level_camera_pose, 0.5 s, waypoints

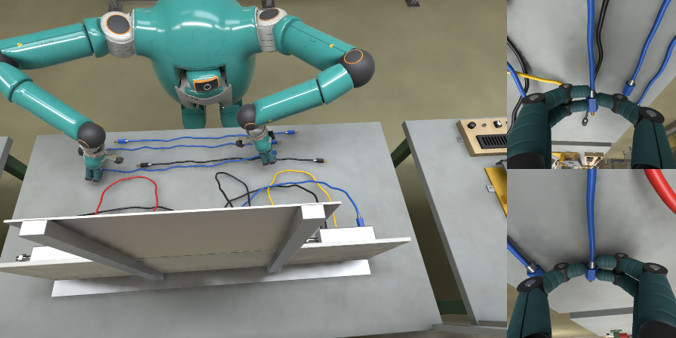R -511 928 440, -34 94 0, -5 -2 -100, 12, tips 0 -16 130, 12 13 129, -12 13 131. L 88 884 487, 34 94 2, -6 0 100, 7, tips 0 14 131, 12 -9 131, -12 -11 132. Base. Camera 931, 3 90 44, 100 -3 0
R372732360466594500495498400012t500500500i500500500m500500500 L522721372534594502494500600007t500500500i500500500m500500500 B500500500

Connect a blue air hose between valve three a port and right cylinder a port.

R372732360466594500495499400008t500504497i500496500m500497498 L522721372534594502494500600000t500484489i500511493m500515491
